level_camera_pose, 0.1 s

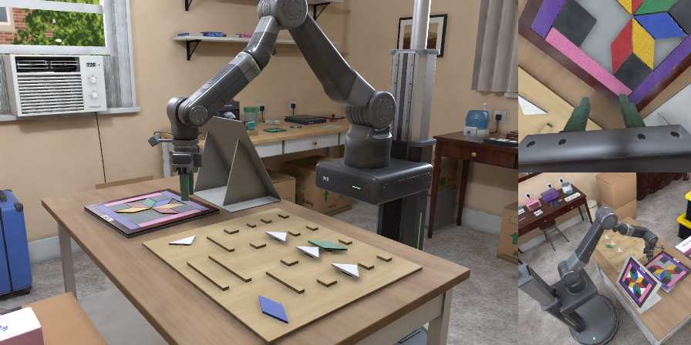R -194 350 1137, 0 100 0, 7 0 100, 45. Base. Camera 428, 0 25 97, 100 0 0
R452587534500600500507500600045 B500500500

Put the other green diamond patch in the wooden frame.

R463586527500600500508500600045
